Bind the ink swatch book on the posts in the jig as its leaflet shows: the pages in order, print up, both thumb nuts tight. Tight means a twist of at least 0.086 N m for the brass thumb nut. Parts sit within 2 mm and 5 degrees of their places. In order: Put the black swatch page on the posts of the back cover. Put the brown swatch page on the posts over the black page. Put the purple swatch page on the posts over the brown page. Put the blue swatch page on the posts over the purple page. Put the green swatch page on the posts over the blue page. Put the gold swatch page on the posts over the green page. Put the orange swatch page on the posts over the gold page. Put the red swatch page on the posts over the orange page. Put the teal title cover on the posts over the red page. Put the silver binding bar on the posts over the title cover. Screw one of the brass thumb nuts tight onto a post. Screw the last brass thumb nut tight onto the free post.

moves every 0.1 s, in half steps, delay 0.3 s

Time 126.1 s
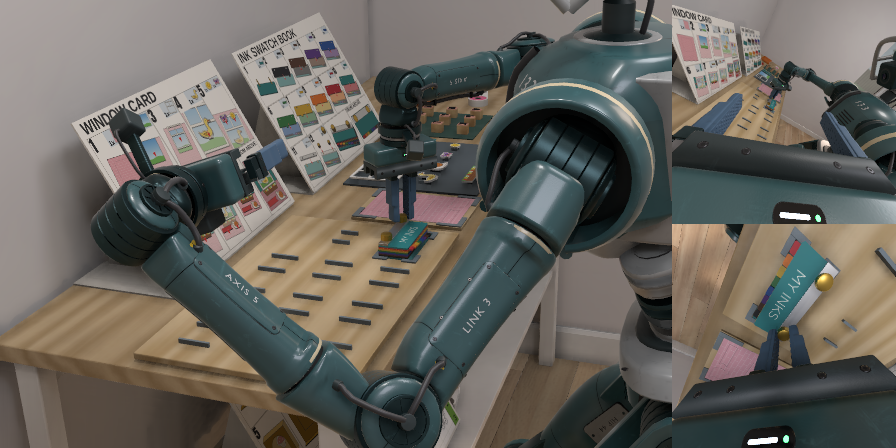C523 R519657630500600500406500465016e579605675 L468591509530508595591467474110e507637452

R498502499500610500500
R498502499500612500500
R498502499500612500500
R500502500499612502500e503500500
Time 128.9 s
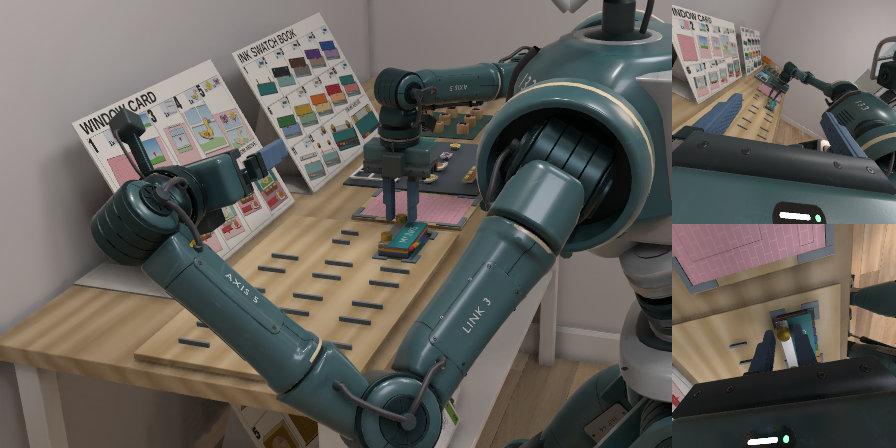C523 R519658630500600500594500467026e580612673 L468592509530508595591467474110e507637452

R500500500500388500500e502488504
R500500500500390500500
R500498500500390500500
R500500500500388500500
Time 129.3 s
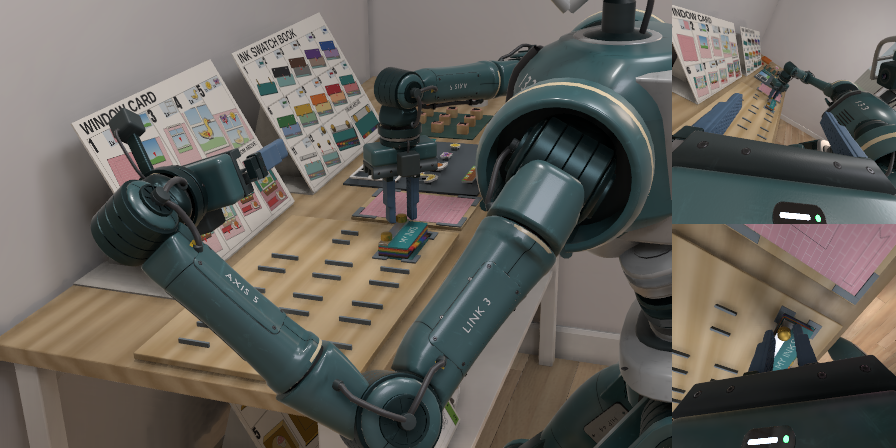C523 R519658630500600500590500543026e580611673 L468592509530508595591467474110e507637452

R500500500500388500500
R500500500500388500500
R500500500500388500500
R500500500500388500500
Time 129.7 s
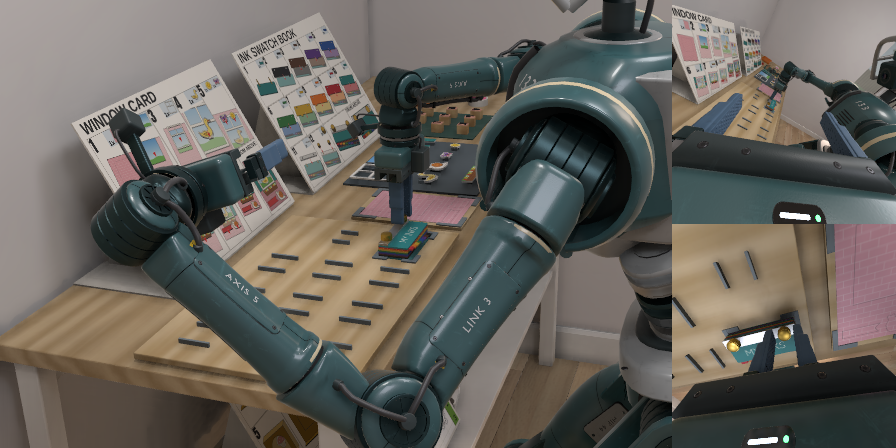C523 R519657629500600500540500592026e579609674 L468592509530508595591467474110e507637452

R500500500500390500500e500488503
R500500500500390500500
R500500500500390500500
R500500500500388500500
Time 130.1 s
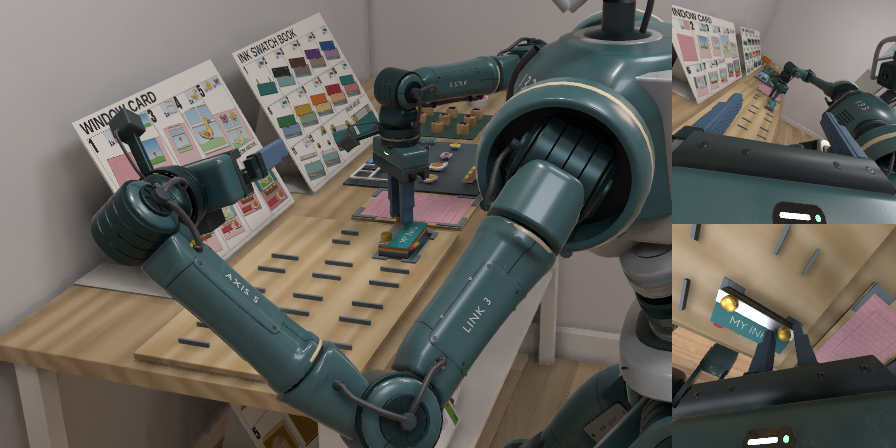C523 R519658629500600500450500587026e579608674 L468592509530508595591467474110e507637452

R500500500500388500500
R500500500500388500500
R500500500500388500500
R500500500500390500500
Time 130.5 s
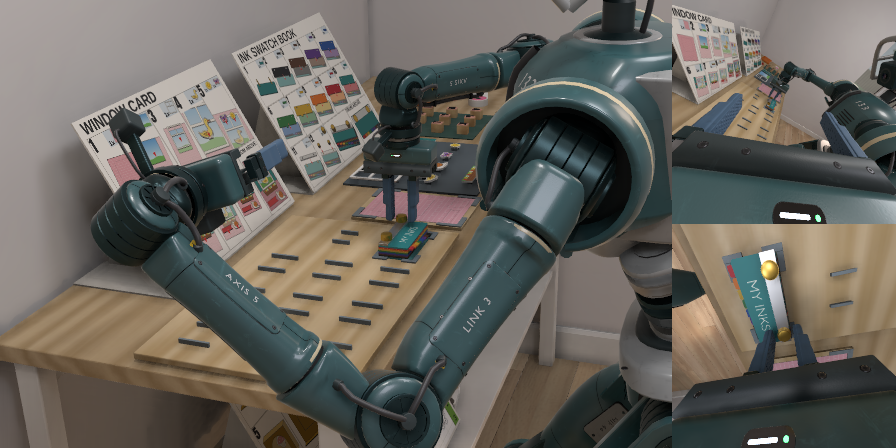C523 R519658629499600500403500523026e579606674 L468592509530508595591467474110e507637452

R500500500500390500500
R500500500500388500500
R500500500500388500500e499488502
R500500500500388500500
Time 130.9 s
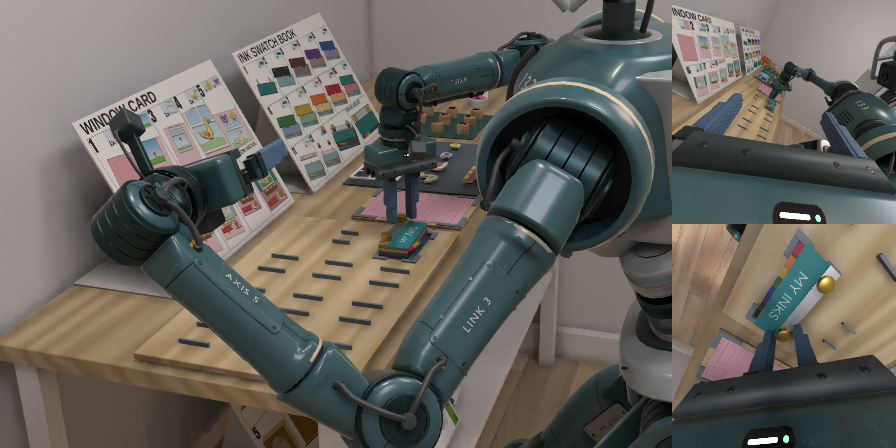C523 R519658629499600499417499444026e579605675 L468592509530508595591467474110e507637452

R499498502500390500500
R500500500500414500482
R500502500500458500500
R500502500500514500500
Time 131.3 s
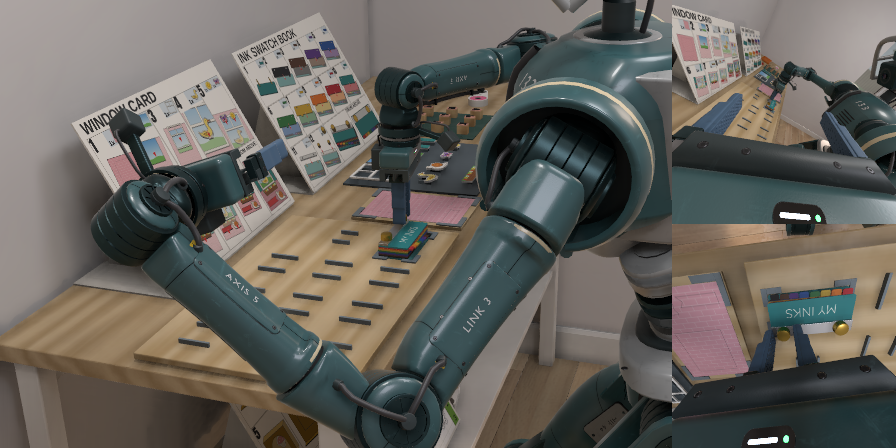C523 R519658629499600499475499403026e579604675 L468592509530508595591467474110e507637452

R500502500500568500500
R500502500500600500500
R500502500500610500500
R500502500500610500500
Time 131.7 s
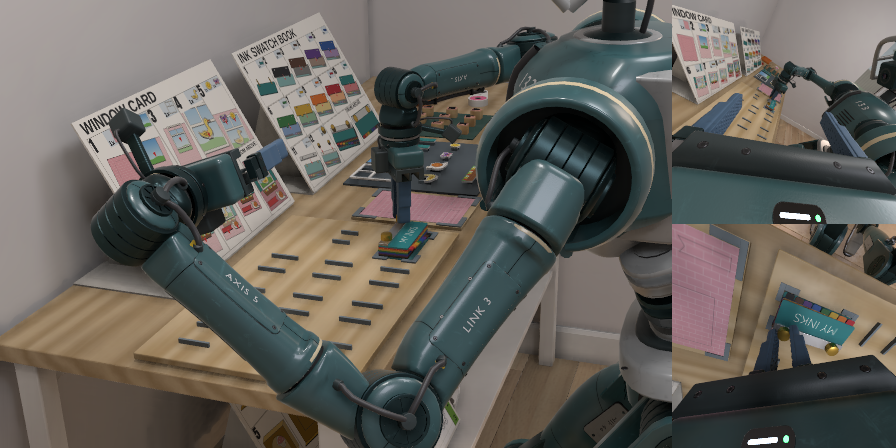C523 R519658630499600499518499402017e580603675 L468592509530508595591467474110e507637452

R500502500500610500500e500502500
R500502500500612500500
R500502500500612500500
R500502500500612500500
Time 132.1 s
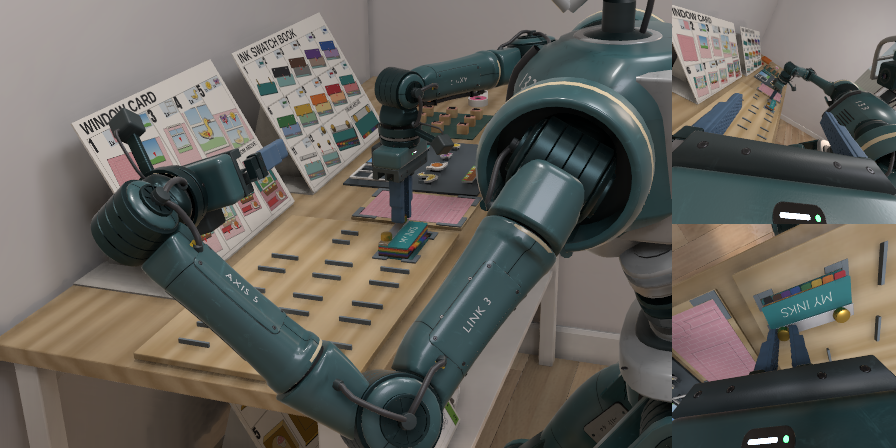C523 R519658630499600499444499417016e580605675 L468592509530508595591467474110e507637452

R500502500500612500500
R500502500500610500500e500502500
R500502500500612500500
R500502500500612500500
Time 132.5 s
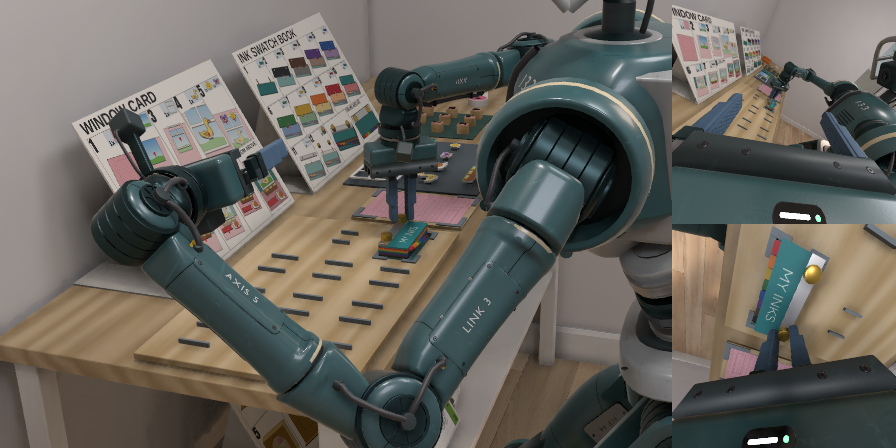C523 R519658630499600500403499475016e579606674 L468592509530508595591467474110e507637452

R500502500499612502500
R500502500499612502500
R500502500500612500500
R500502500500612500500e498502499
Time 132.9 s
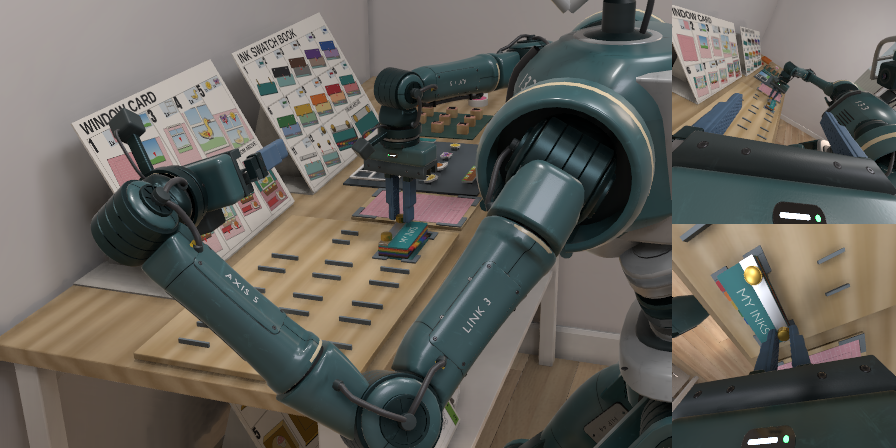C523 R519658630500600500422500562016e579607674 L468592509530508595591467474110e507637452

R500502500500610500500
R500502500500610500500
R500502500500612500500
R500502500500612500500
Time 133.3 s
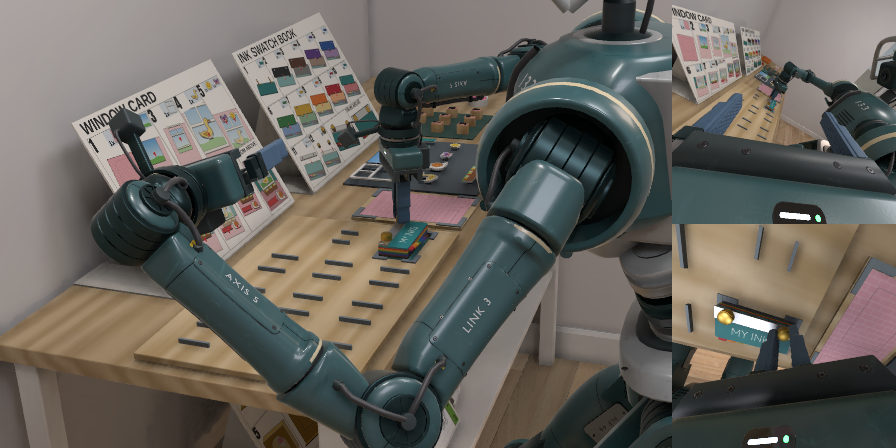C523 R519658630500600500493500600016e580608674 L468592509530508595591467474110e507637452

R500502500500612500500
R500502500500612500500e500502500
R500502500500612500500
R500502500500610500500
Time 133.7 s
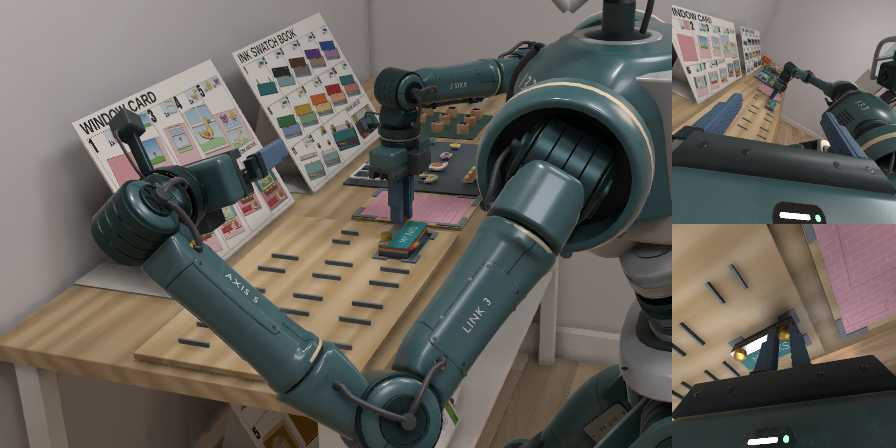C523 R519658630500600500568500573016e580610674 L468592509530508595591467474110e507637452

R500502500500610500500
R500502500500586500500
R500502500500544500500
hold
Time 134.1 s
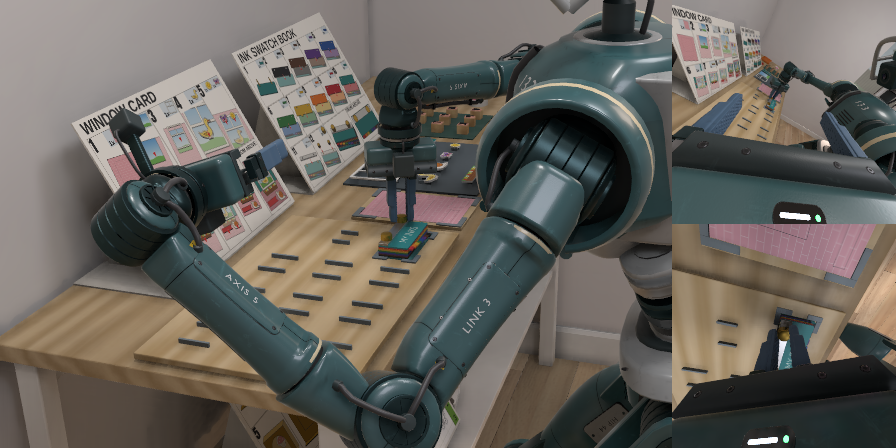C523 R519658630500600500600500499016e580611673 L468592509530508595591467474110e507637452

hold
R500502500500498500515
R500502500500498500510
hold
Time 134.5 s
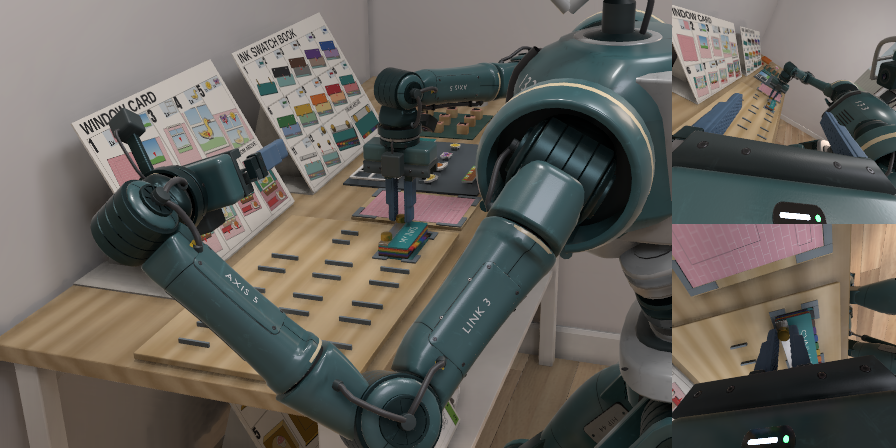C523 R519658630500600500592500461016e580612673 L468592509530508595591467474110e507637452

hold
hold
hold
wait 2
R500498500500492500500
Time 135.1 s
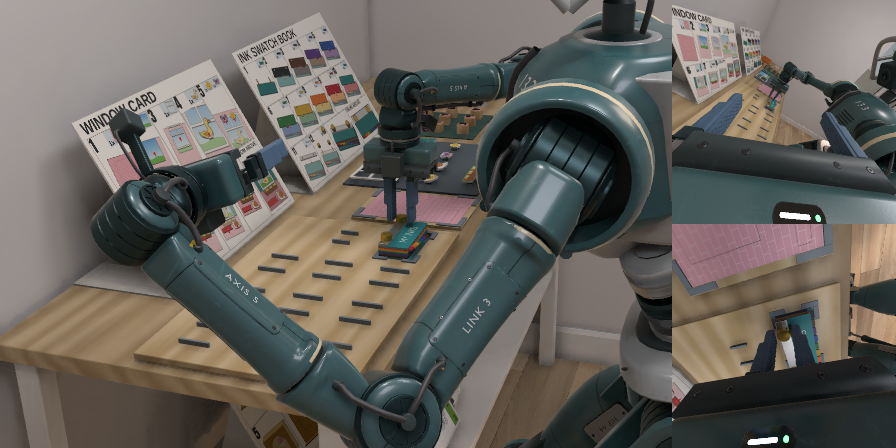C523 R519658630500600500592500461026e580612673 L468592509530508595591467474110e507637452

R500498500500454500500
R500500500500414500500
R498500499500394500500
R500498500500390500500
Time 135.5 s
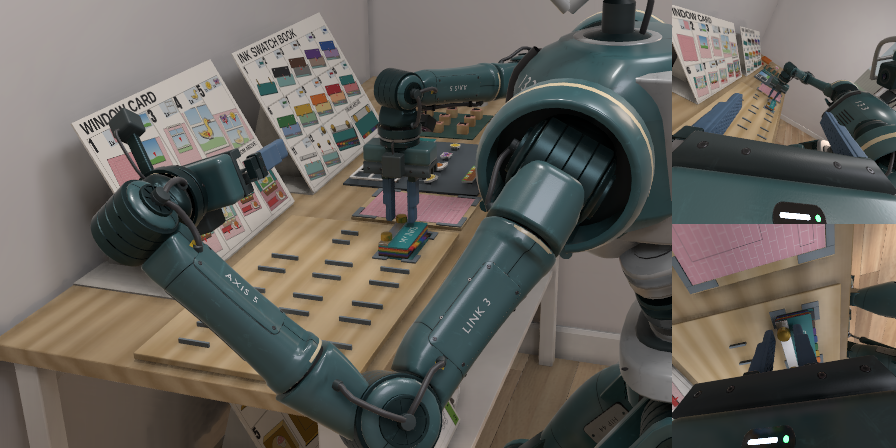C523 R519658630500600500594500467026e580612673 L468592509530508595591467474110e507637452

R500498500500388500500
R500500500500388500500e500486503
R500500500500388500500
R500500500500390500500
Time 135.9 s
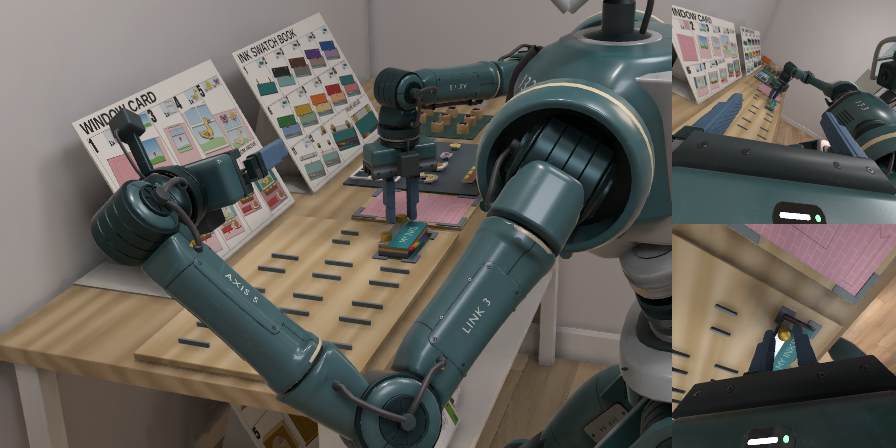C523 R519658630500600500595500533026e580611673 L468592509530508595591467474110e507637452

R500500500500390500500
R500500500500388500500
R500500500500388500500
R500500500500388500500
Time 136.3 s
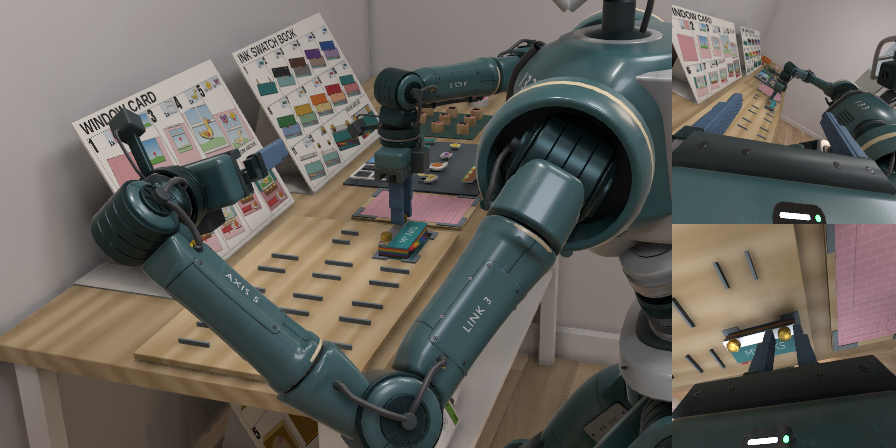C523 R519658629500600500531500595026e579609674 L468592509530508595591467474110e507637452

R500500500500388500500
R500500500500390500500
R500500500500390500500
R500500500500388500500
